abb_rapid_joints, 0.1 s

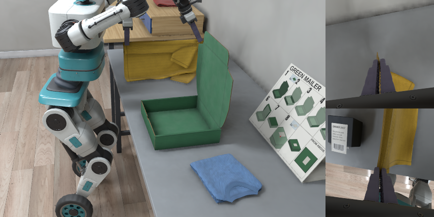R joints 118 3 -91 112 -65 64 97, 245 128 193, -5 29 -95, 17 -94 -30, 4. L joints 122 31 -120 87 -87 65 65, 628 204 199, 47 6 -88, 19 -98 3, 5. Torso joints 307. Base. Camera 440 -1638 824, 0 87 -50, 100 2 3
T_ROB_R: MoveAbsJ [118.4,3.2,-90.7,111.6,-65.2,63.6,96.7], vmax, fine, tool0;
T_ROB_R: g_MoveTo 4.2;
T_ROB_L: MoveAbsJ [121.9,31.5,-120.5,87.0,-86.9,64.8,64.7], vmax, fine, tool0;
T_ROB_L: g_MoveTo 4.6;
Set_torso [307.5];
Set_base [0.0,0.0,0.0];

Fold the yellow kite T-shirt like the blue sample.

T_ROB_R: MoveAbsJ [116.6,1.3,-92.3,111.4,-68.0,59.9,98.1], vmax, fine, tool0;
T_ROB_R: g_MoveTo 6.3;
T_ROB_L: MoveAbsJ [121.0,33.7,-121.5,88.7,-88.9,63.9,64.8], vmax, fine, tool0;
T_ROB_L: g_MoveTo 6.6;
Set_base [-0.2,0.0,0.0];
